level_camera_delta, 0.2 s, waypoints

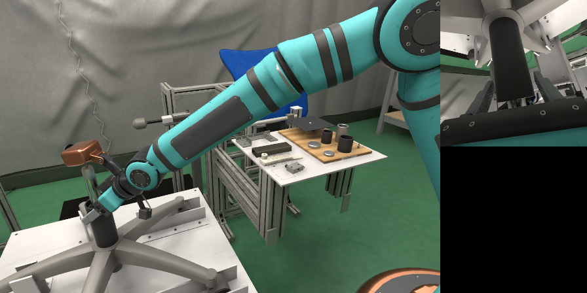R -343 442 562, -75 64 16, -21 0 -98, 74. Base. Camera 471, -1 43 90, 100 3 0

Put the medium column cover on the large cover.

R543464492 B499499500
